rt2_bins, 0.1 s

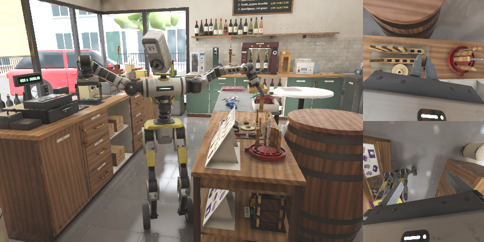R 302 -453 376, 0 0 -100, 0 -100 0, 110. L 162 679 317, 28 44 -85, 84 -54 0, 11. Base. Camera 1791 -193 645, -94 17 -28, 18 98 -2

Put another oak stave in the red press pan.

0 128 128 128 128 128 128 0 139 123 128 128 128 103 255 128 128 128
